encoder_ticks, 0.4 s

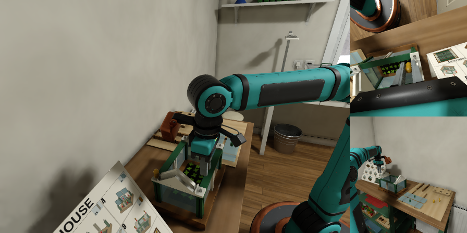R joints -32 -7 96 0 92 38, 499 272 221, 0 -1 -100, 10 99 -1, 16. Camera 423 697 620, 31 -83 -47, -94 -33 -4
1683,1963,3139,2043,3092,2480,16

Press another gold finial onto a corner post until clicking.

1666,1976,3168,2049,3048,2497,0
